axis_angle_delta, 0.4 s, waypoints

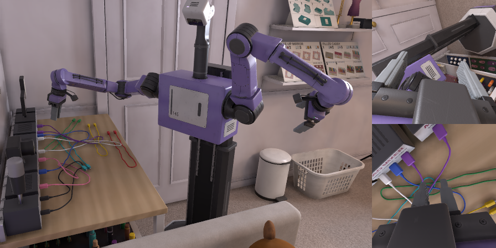R 331 -666 105, 12 -18 -98, -83 -55 0, 25. L 34 438 304, -48 -56 -67, 69 24 -69, 94. Base. Camera 1177 722 675, -77 -53 -36, -59 81 5

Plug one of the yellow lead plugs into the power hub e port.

right position: -7.1 1.5 -0.1; rotation: -0.16 -0.05 -0.99 29.9
left position: 0.0 0.0 0.0
base: 0.0 0.0 0.0
